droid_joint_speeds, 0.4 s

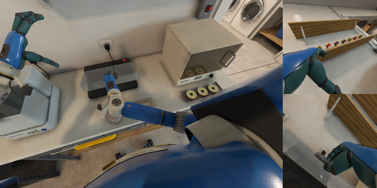R joints 15 12 -51 101 -60 -65 76, 574 -8 167, 74 -9 -67, 67 -7 74, 10, tips 16 34 123, 21 59 124, 4 59 125. L joints 19 65 -18 126 26 -8 55, 564 136 448, 59 -66 -45, -44 20 -87, 96, tips 15 29 113, 21 -122 113, 4 -123 114. Torso joints 813. Camera 115 -23 688, 48 -20 -85, -38 -93 0

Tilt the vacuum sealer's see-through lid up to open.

[0.59, 0.04, 0.33, 0.08, 1.01, -0.34, -0.58, 1.00, 0.000, 0.000, 0.000, -0.001, -0.004, 0.000, 0.000, -0.004, -0.002, 0.11, 0.16, -0.42, -0.19, -0.30, 0.62, -0.30, 0.00, -0.001, 0.000, 0.002, -0.001, -0.005, -0.002, 0.000, 0.000, 0.002, 0.000]
